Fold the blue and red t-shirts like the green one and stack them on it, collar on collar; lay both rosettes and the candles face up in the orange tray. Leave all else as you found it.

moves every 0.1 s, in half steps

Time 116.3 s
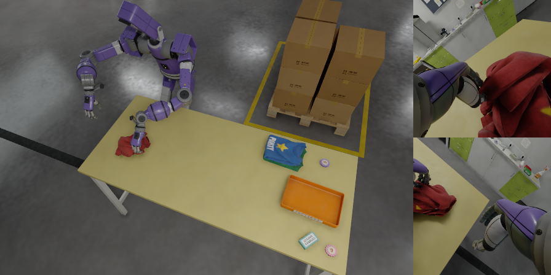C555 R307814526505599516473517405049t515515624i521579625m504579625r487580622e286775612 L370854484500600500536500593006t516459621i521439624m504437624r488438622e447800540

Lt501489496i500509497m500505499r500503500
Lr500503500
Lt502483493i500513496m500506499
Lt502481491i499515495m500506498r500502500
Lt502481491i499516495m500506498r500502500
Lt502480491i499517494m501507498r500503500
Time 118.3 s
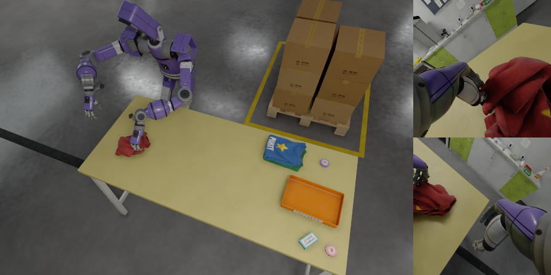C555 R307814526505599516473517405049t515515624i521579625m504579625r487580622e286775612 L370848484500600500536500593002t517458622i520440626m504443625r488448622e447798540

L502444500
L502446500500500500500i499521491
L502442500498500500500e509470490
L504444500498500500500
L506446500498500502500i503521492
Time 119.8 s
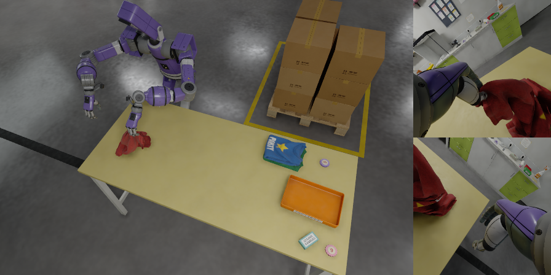C555 R307814526505599517473517405049t515515624i521579625m504579625r487580622e286775612 L374814485497600492536508593001t516458622i517441626m504444625r488448622e454783536

hold
hold
hold
hold
hold
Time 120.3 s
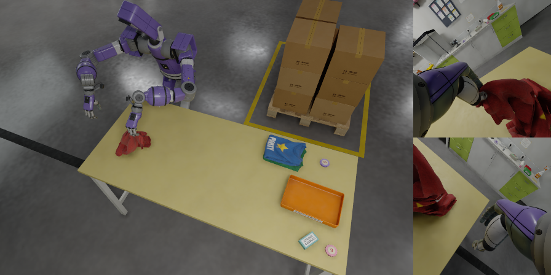C555 R307814526505599516473517405049t515515624i521579625m504579625r487580622e286775612 L374814485497600492536508593001t516458622i517441626m504444625r488448622e454783536

hold
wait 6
R504496504496500502500t500499500i500501500m500501500 L502484500496500502500
R506490508492498504500t500498500i500502500r500501500 L504464502494500502500
R509484513484494503500m500501500 L506442504492502504500
R511480515480490505500t500498500m500502500r500502500 L506430504490502505500
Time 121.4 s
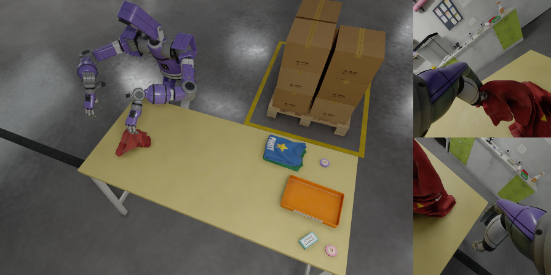C555 R308812527503599510475510404052t515513624i521580625m504580625r487581622e285775615 L374807485496599489536512592001t516458622i517441626m504444625r488448622e455781535

R513480515480490505500i500501500 L506422504488502505500r500501500
R513478515480490505500i500502500m500502500 L506418504488500505500
R513478517478490505500t500499500 L506420504488500505500e510466499
R513476517478490503500t500498500m500501500r500502500 L506420504488502505500e508464498
R513478515478490503500m500501500 L506422504488502503500e504466498
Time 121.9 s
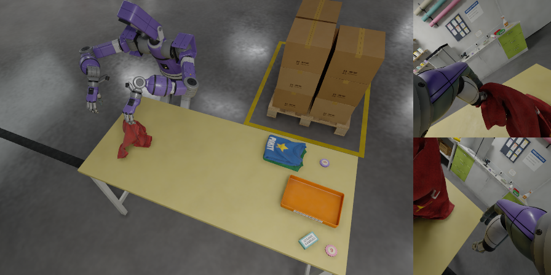C555 R311806531498600490484490402056t515512624i521582625m504582625r487582622e281775625 L375786486490597478536524590001t516458622i517441626m504444625r488449622e458773535

R513478515478488503500t500498500i500501500m500502500 L506422502488502503500e506468500
R515474515478488501500 L506422504488502505500
R513472515478488501500t500498500i500502500r501502500 L506420504486502505500
R513478515480490501500m500501500 L506424504488502505500
R513474515480488501500i500502500m500502500r500502500 L506420504488502505500
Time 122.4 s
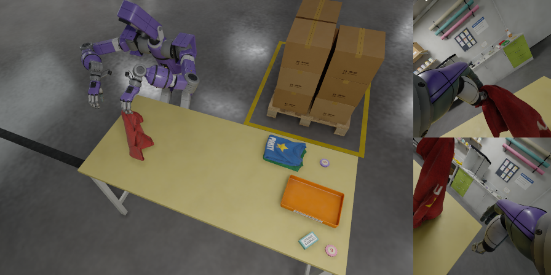C555 R315799534498596471494471405060t515509624i521584625m504584625r488585622e279775636 L377766486486593467537536586001t516458622i517440626m504444625r488449622e459766535

R515474515478488501500 L506420504488502505500
R515474515478488501500t500498500i500502500r500501500 L506422504486502505500e500468502
R515472515478488499500m500501500 L506422504486502507500e504464504
R515472515480486499500i500502500m500501500r500502500 L506424504488502507500
R515470513478486499500m500501500 L506416504486502507500
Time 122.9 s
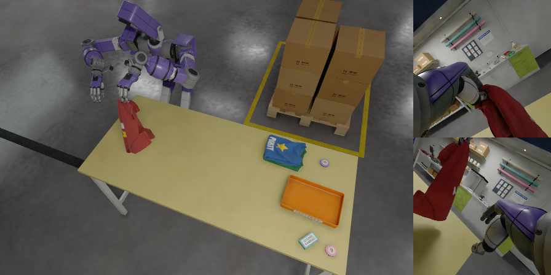C555 R319792537502588453505453412064t515507624i521587625m504586625r488587622e278774645 L378745487480588456536548580001t516458622i517440626m504444625r488449622e459757536

R515472513478486497500t500498500m500502500r500502500 L506424504488502505500
R513470513478486497500 L506422504486502505500i503522491
R515468513480486497500i500502500m500502500r500501500 L508420504486502507500
R515470513480486497500 L506424502488502507500
R515470511480486495500t500499500r500501500 L506426502488502507500t501474487e496468508
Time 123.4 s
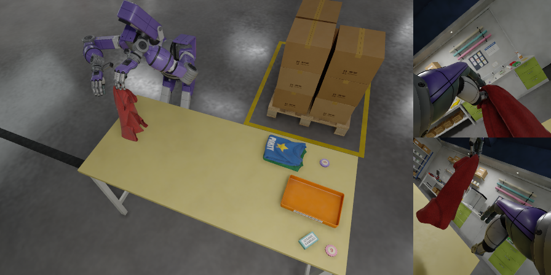C555 R323783540511577437514437424068t515506624i521589625m504589625r488589622e279773654 L380724488475581447534559573001t519458622i524441626m504443626r488449622e457749537

R514476509482488495500 L504438504488502505500e498470508
R510482507488490497500 L504454504492502504500m500510495
R506490504 L502476500496502502500
hold
hold
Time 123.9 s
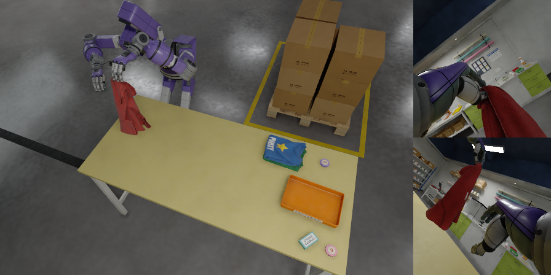C555 R326779541517571432518430431069t515505624i521589625m504589625r488589622e279772657 L380714488472577442534564569000t519457622i524441626m503444625r488449622e457745538

hold
hold
R500500500498500500500
hold
hold
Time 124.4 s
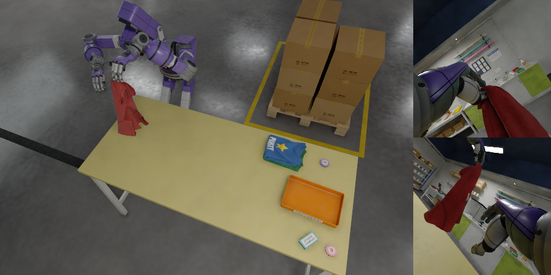C555 R325779541517571431518429432069t515505624i521589625m504589625r488589622e279772657 L380714488472577442534564569000t519457622i524441626m503444625r488449622e457745538

hold
hold
hold
hold
hold
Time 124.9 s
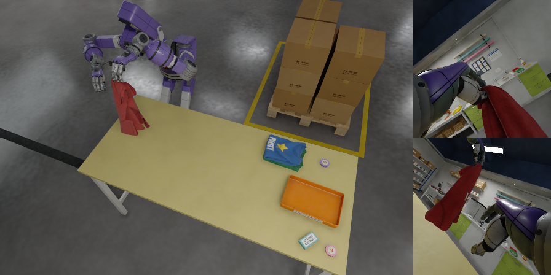C555 R325779541517571431518429432069t515505624i521589625m504589625r488589622e279772657 L380714488472577442534564569000t519457622i524441626m503444625r488449622e457745538

hold
hold
hold
hold
hold
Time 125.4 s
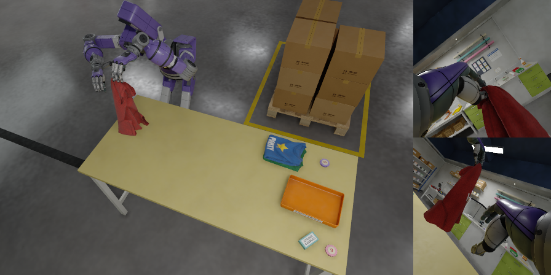C555 R325779541517571431518429432069t515505624i521589625m504589625r488589622e279772657 L380714488472577442534564569000t519457622i524441626m503444625r488449622e457745538

hold
hold
hold
hold
hold
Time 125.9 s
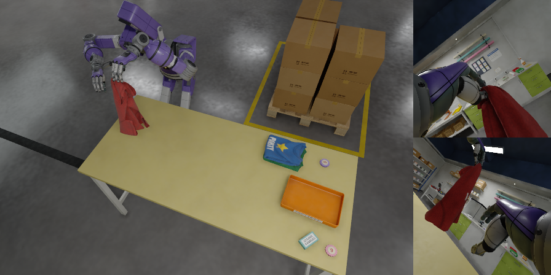C555 R325779541517571431518429432069t515505624i521589625m504589625r488589622e279772657 L380714488472577442534564569000t519457622i524441626m503444625r488449622e457745538

hold
hold
hold
hold
hold
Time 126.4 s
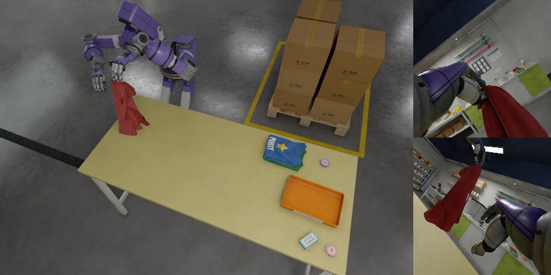C555 R325779541517571431518429432069t515505624i521589625m504589625r488589622e279772657 L380714488472577442534564569000t519457622i524441626m503444625r488449622e457745538

hold
hold
hold
hold
hold
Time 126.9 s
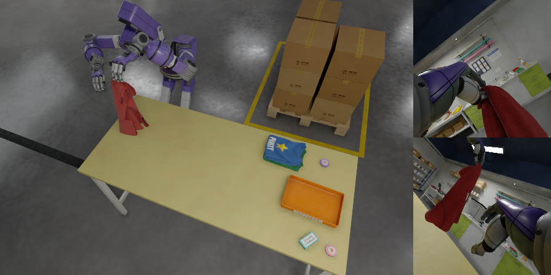C555 R325779541517571431518429432069t515505624i521589625m504589625r488589622e279772657 L380714488472577442534564569000t519457622i524441626m503444625r488449622e457745538

R496502500502500500500 L514500503
R492504502504500500500i500499500 L530500504
R490506503508498502500 L550502503502498500500
R488508505510498503500t501501500r500499500 L560504503502498498500
R484510505510498503500m500499500 L566506504502498498500
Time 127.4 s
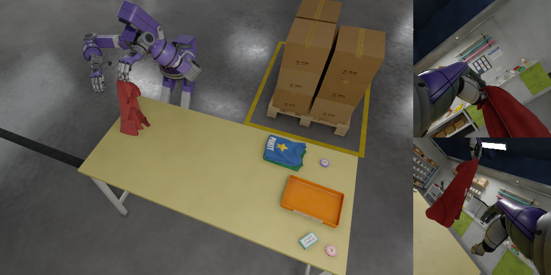C555 R323780542517574435519433429069t515505624i521588625m504589625r488589622e279771658 L389715489473577443533564570000t519457622i524441626m503444625r488449622e463747539

R484512505510498503500t500501500i500499500m501500500r500498500 L566508504502498498500
R484512505510498503500t500505500i500496500m500498500 L564512502504498498500
R484512503512498503500t500502500i500498500m500498500 L566512502504498498500e551512515
R486512503512498503500t500505500i500497500r500499500 L564514500504498498500e551512517
R486512505512498503500t500499500i499500500m500498500r500499500 L564514500504498498500e551514519
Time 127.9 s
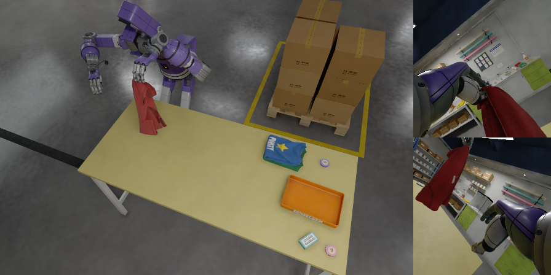C555 R319784543516580443522440423062t515509624i521585625m504587625r488587622e279770658 L407718489475579444533561572000t519457622i524441626m503444625r488449622e477750542

R484514505512498505500t500499500 L566518498504498498500
R484514505512498505500t500499500i500500501m500498500r500498500 L566516500504498498500
R484514505512498503500i500499500m500499500 L564518498504498498500
R484514505512498503500i501500500r500498500 L564518496504498498500
R484516503514498505500t500505500i500498500m500499500 L562520494504498498500
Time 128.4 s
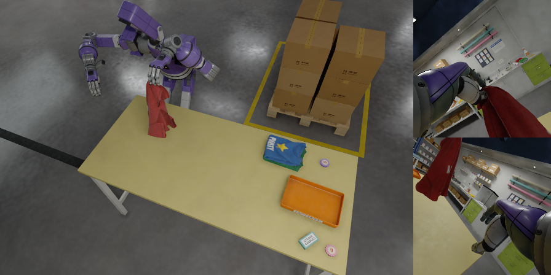C555 R315788545515586452525450417061t515508624i521585625m504585625r488585622e279770658 L424722489477581446532559575000t519458622i524441626m503444625r488449622e489755548

R486516503514498505500t500502500m500498500r500499500 L562520494504498498500
R486516503514498505500t500504500i500497500 L562524494506498498500
R486516505514500505500t500501500i500499500m500498500r500498500 L560526493506498498500
R486516505514500505500 L558528493506500498500
R484518503514498505500m500499500r500498500 L557530491504500498500
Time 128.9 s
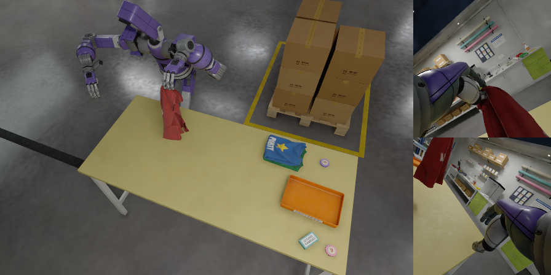C555 R311792547511592463528461412055t515512624i521582626m504582625r488583622e279770656 L440729487479584450532555578000t519458623i524441626m503444625r488449622e499760554

R486518503514498505500i500499500m500499500 L557534491504498496500
R486518503514498505500t500501500i500498500m500498500r500498500 L555536491506498496500
R486518503514498505500t500504500 L555538491506498498500
R486520503514498505500t500502500i500498500m500498500 L553538491506498498500
R488520503514500505500t500504500i500497500 L553540489506498498500
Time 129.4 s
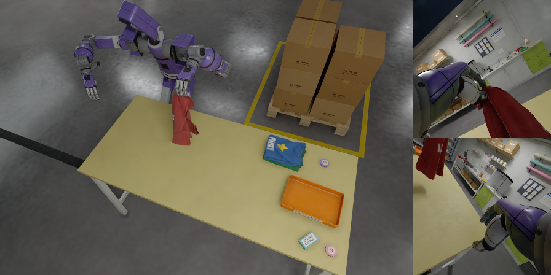C555 R307798548508597475531474409051t515515624i521581626m504580625r488581622e278771652 L455739485482587453532550581000t519458623i524441626m503445625r488449622e507764563

R488520503512500505500t500499500i500500499r500499500 L549538489506498498500i495522491
R490516503510498503500t500499500i500499500e498492494 L541534490504500498500
R492514502510498503500e498494492 L528526494504500498500e517498525
R494506502506500502500 L506522500e513494517
R496504500 L488522507502500498500e509498511
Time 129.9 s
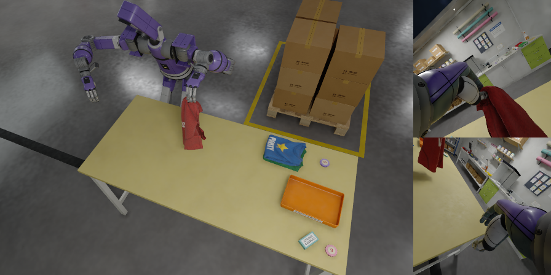C555 R305801549506599484532483407050t515514624i521579626m504580625r488580622e278771650 L463747483483588456532547582000t517458623i516441626m503446624r488449622e512765570

R496504502504500502500 L469534512506500498500r500501500
R496504502i500501500 L461540516506500498500t502473487
R496504500504500502500 L457548518506500498500
R496504500504500500500 L457546518506500496500
R496502502506500500500 L457544518508500496500i504523491m501509496
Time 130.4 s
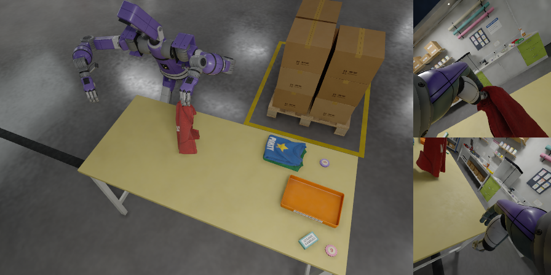C555 R303802549504599487533486407050t515514624i521579626m504580625r488580622e278771649 L454758487485591461533542585000t517457623i516441626m503446624r488450622e513766571

R496504502 L455546517508500498500
R496504500504500502500 L455546519506500498500t503473486
R498504500504500502500 L457546520506500498500r500501500
R498504502504500502500 L457546518506500498500
R496504502 L457544518506500498500
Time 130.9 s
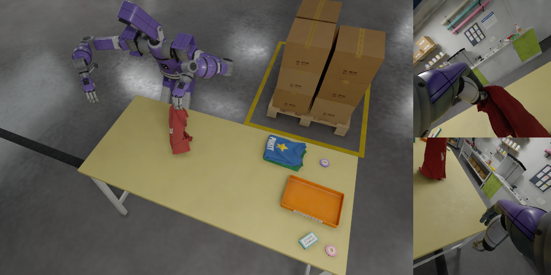C555 R302803550503600491533490406050t515514624i521580626m504580625r488580622e278771648 L442770492487593466533536587000t517458623i516441626m503446625r488451622e512768569

R496504500502500500500 L455544517506502498500
R498504500504500500500 L455544517506502498500
R498504502 L457546518506500496500
R498504502502500502500i500499500 L455544517506500496500
R496504502502500502500 L455544517506502498500
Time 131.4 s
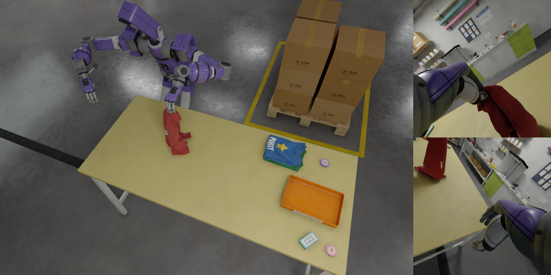C555 R302804550502600493533493406050t515514624i521579626m504580625r488580622e278771647 L431782497489595471534531589000t517458623i516441626m503446625r488451622e508771564

R498506502t500501500r500499500 L455546519506502498500
R498504502502500500500m500499500 L455544519506502498500
R498504504504500500500 L455544517506502498500
R498504504 L455542517504502498500
R498506504i500499500 L455544517504502498500e473514476
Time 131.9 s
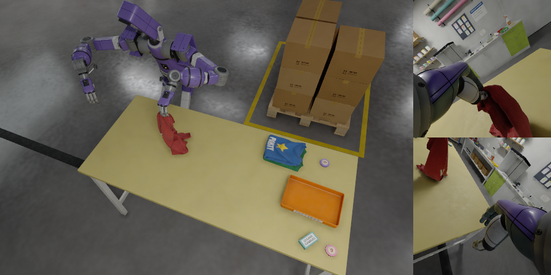C555 R301806551502600496533495406049t515515624i521579626m504579625r488579622e278771647 L419794502490597476536526590000t517458623i516441626m503446625r488451622e502776557

R498506504502498502500 L455544519506504496500
R500504504r500499500 L455542519506504496500
R500504502502498500500t500501500m500499500 L455544517506504498500
R500504502i500499500 L453544517504502498500
R500506504502500500500 L455542517504502498500
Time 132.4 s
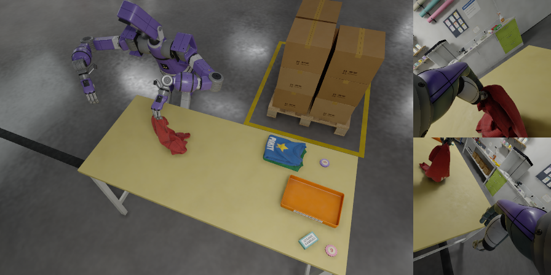C555 R301807552501600497534497406048t515515624i521578626m504578625r488579622e278771647 L407805507492598481539521590000t517458623i516442626m503446624r488451622e493781551

L453544517504504498500
R498504504502498502500t500501500m500499500 L455544517506504498500
R500504502504498502500t499500500r500499500 L455544517506504498500
R500506502t500501500 L453544517504502498500e459520482
R500506502502498500500i500499500 L453544517504502498500
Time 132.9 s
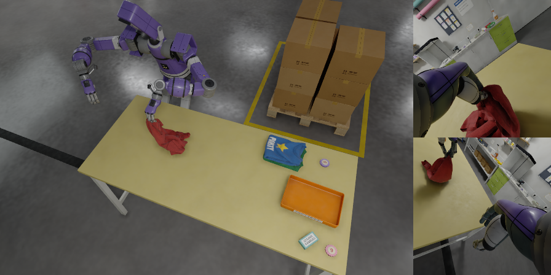C555 R301808552500600499535499406046t515516624i521577626m504577625r488578622e278771647 L395817512493599486542516589000t517458623i516442626m503446624r488451622e483788546

R500506504502498500500t500501500 L453542517504504498500m502508496
R502506502502498500500r500499500 L453544517506504496500
R502506502502498502500t500501500m500499500 L455544515
R502506502504498502500i500499500 L455544517504502498500
R502504502 L453544517504504498500
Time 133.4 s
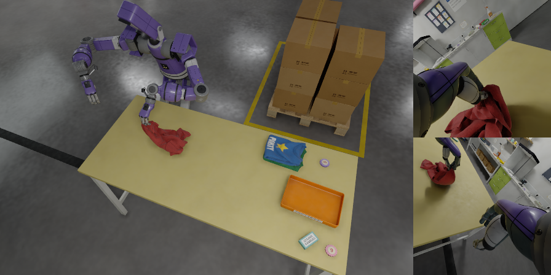C555 R301810553499600502537502407044t515517624i521576626m504576625r488577622e278771646 L383829516495599490545511589000t518458623i516442626m504446625r488451622e471795543

R500504502502498500500 L453542517504504498500
R500506502502498500500 L453544517504504498500
R502508502504498500500r500499500 L455544517504502498500e456518495
R502506502504498502500t500501500m500499500 L455544517506504498500
R502506504t500501500i500499500m500499500 L455542515504504498500
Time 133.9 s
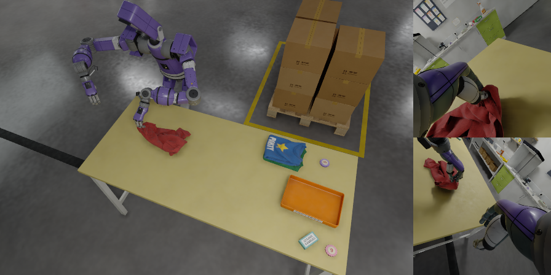C555 R301812554498600504538505408043t515517624i521576626m504576625r488576622e278772645 L370840521497600495548506588000t518458623i516442626m504446625r488451622e460801542

R502506504502498502500t500505500i500497500m500499500 L453542517504504498500
R502508504504498500500t499500500i500499500r500499499 L453544519504504498500
R502508502504498500500t499500500 L453544517504504498500
R502508502504498502500t500499500 L455542515504502498500
L463536514504502498500
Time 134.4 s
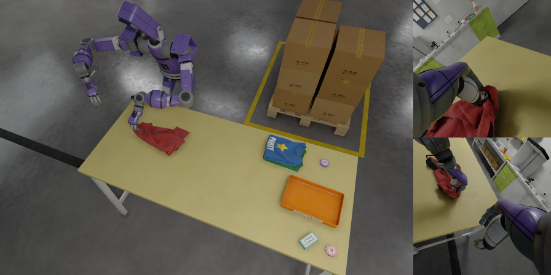C555 R302813555497600507540508409041t515519624i521574626m504575625r488575621e278772645 L358852525499600499551501586000t518458623i516442626m504446625r488451622e447807544

R500504502502498500500 L473526510502502498500
L488512505
L496504502
hold
hold
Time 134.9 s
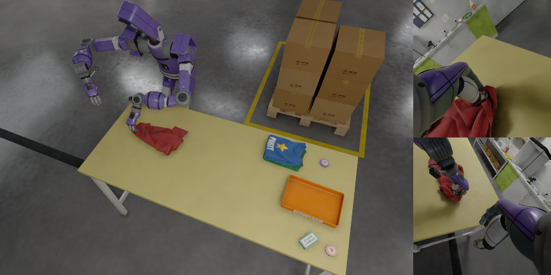C555 R302814555497600508541509409041t515519624i521574626m504575625r488575621e278772644 L355855527500600500551500586000t518458623i516442626m504446624r488451622e444808545

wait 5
Lt500482492i504517493m500505498r500497500
Lt498496499i504508497m500499500r500493500
Lt497505501i503502499m500497501r500493500
Lt496505501i502502499r500494500
Lt496504500i501502499m500498500
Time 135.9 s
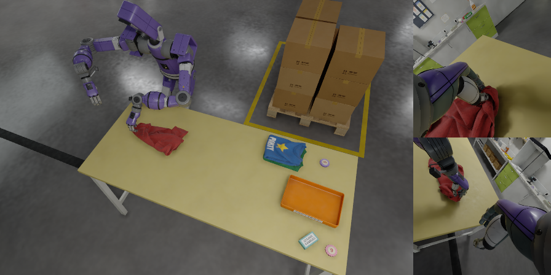C555 R302814555497600508541509409041t515519624i521574626m504575625r488575621e278772644 L355855527500600500551500586005t516463625i521442626m504444625r488444622e444808545

Lt497504500i501499499m500496500r500496500
L498498500m500496500
Lt499502500m500498500
Lt501500500
Lt501501500i499497500m500498500r500497500
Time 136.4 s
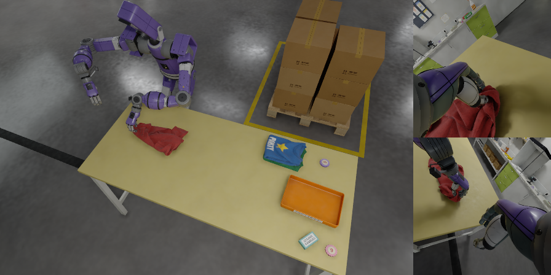C555 R301814555497600508541509409041t515519624i521574626m504575625r488575621e278772644 L355855527500600500551500586011t514467625i522441625m504440625r488440622e444808545

hold
L502498500t501503500i500496501m500496500r500496500
hold
L500498500t500502500i500498500
hold
Lt500503500i500497500m500497500r500497500
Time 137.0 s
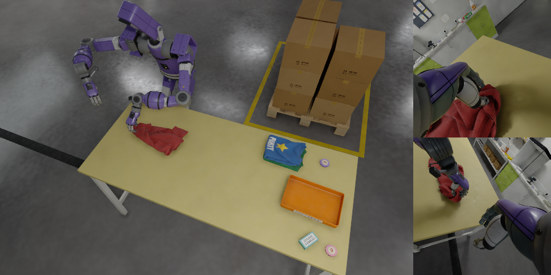C555 R302814555497600508541509409041t515519624i521574626m504575625r488575621e278772644 L355854527500600500551500586019t515470625i521436625m504436625r488436622e444808545

hold
hold
L500498500
Lt500503500i500497500m500498500r500497500
hold
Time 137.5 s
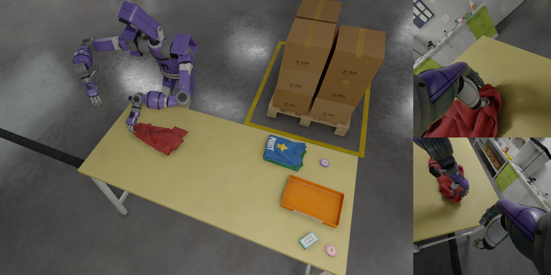C555 R302814555497600508541509409041t515519624i521574626m504575625r488575621e278772644 L355854527500600500551500586026t515474624i521432626m504432625r488432622e444808545

Li500498500m500498500r500498500
hold
Lt500503500i500498500m500497500r500498500
L500498500
Li500498500r500498500
hold
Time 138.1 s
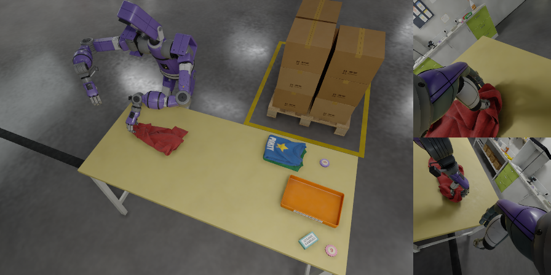C555 R302814555497600508541509409041t515519624i521574626m504575625r488575621e278772644 L355854527500600500551500586033t515477624i521429626m504429625r488428622e444808545

R502500498 L500496500t500501500i500499500m500499500r500499500
R508500494500504500500 L502482500500502500500t500501500r500499500e502486492
R515500489502506502500 L504462498t500503500i500497500m500497500r500497500e505476486
R521500481502510502500 L506442496500504500500m500498500
R530500474502512500500 L512428495500506500500m500498500
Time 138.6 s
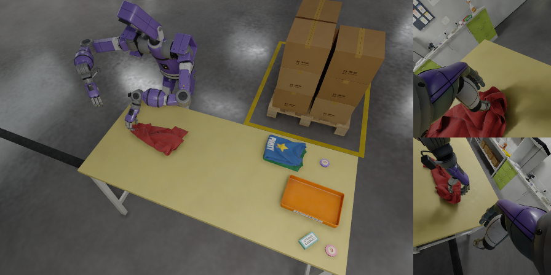C555 R305814552496600509535510407041t515519624i521574626m504575625r488575621e278773641 L356844526500600499553501585039t515480624i521426626m504426625r488425622e445804542

R540500468502514500500 L525428491502508500500
R546502465502514502500 L537434484502508498500
R548504465502514502500 L547442477502510498500
R542504468502514500500 L556454473504510498500e557464491
R538504470502512500500 L562460470504510496500
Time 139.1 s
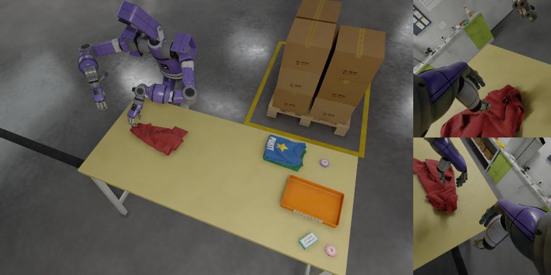C555 R316815544497599512523512404041t515519624i521574626m504575625r488575621e280774629 L368829521501600501560498580040t515480624i521426626m504425625r488425622e455795539

R534506474502510500500e510496461 L566466466504508496500
R531508476500508500500 L566476466506508496500
R529508478500508500500 L568478464506508496500
R527508482502506500500 L568484464504508496500
R525506481500506500500 L568486464504508496500
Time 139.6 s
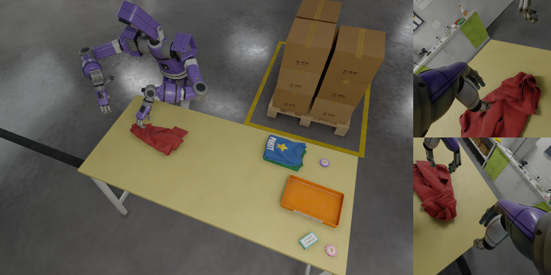C555 R324816538498599514517514402041t515519624i521574626m504575625r488575621e283774620 L385823512505600505566493575040t515480624i521426626m504425625r488425622e471789541

R525508483500506500500 L570490466504508496500
R523508485 L570492464504508494500
R521508485500504500500 L570494462506508494500
R521508485500504500500 L566496466506506496500
R517506489 L554498473504504496500e531484512
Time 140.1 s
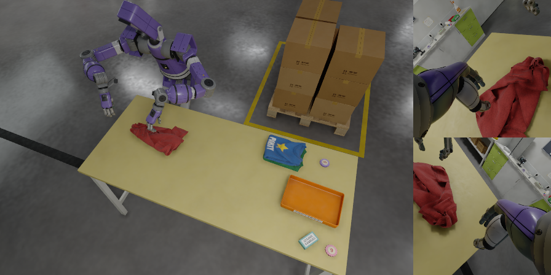C555 R330818534498599514513514402041t515519624i521574626m504575625r488575621e285776614 L403822503509599510570487570040t515480624i521426626m504425625r488425622e483786545

R510504493 L537498482502504498500
R504502498 L517498491
hold
R500500500 L500502500
hold
hold
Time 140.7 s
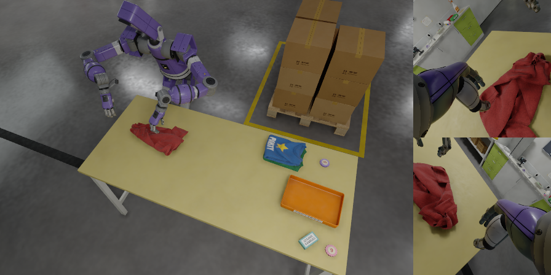C555 R331819533498599514513514402041t515519624i521574626m504575625r488575621e286776612 L407821501510599510571486569040t515480624i521426626m504425625r488425622e486784546

R512504505498500500500m500499500 L494502502498506500500m500501500
R523508511496502500500i500499500m499500500r500499500 L488502501496512502500t500499500i500501500m501500500r500501500
R537514518494502500500t500501500m500499500 L480506505496520504500m500501500
R547516521492500500500e500506502 L474508504496526508500i500502500m500502500r500502500
R553522521492500500500t500505499i500497499m500498499r500499500 L468512506496528508500t501495499i500503499m500501500
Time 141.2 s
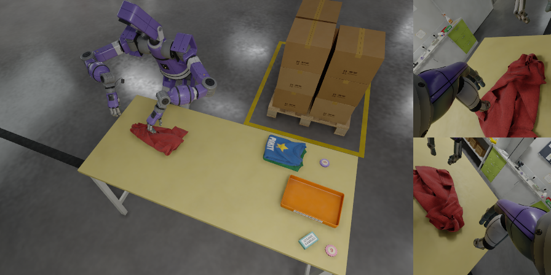C555 R339822537499600509512509401039t515520624i521573626m504574625r488574621e286778613 L402823502507600505582491557037t515479624i521427626m504427625r488427622e484785546

R555524521492500500500t500502500i500499500m500498500 L468514506496528508500t500499500i500502500m500502500
R555528521492500498500t500503500i500497500m500499500 L465520508496528508500t500497500i500502500m500501500r500501500
R553528517492500498500t500499500i500500501r500499500 L465522508496528508500t500500501i500501500m500502500r500501500
R553532515494500500500 L463524510498528506500t500497500i500502500m500501500
R553532511494502500500t500499500i500501500m500499500r499499500 L463526510498528504500t500500499i499500500m500499500r500501500
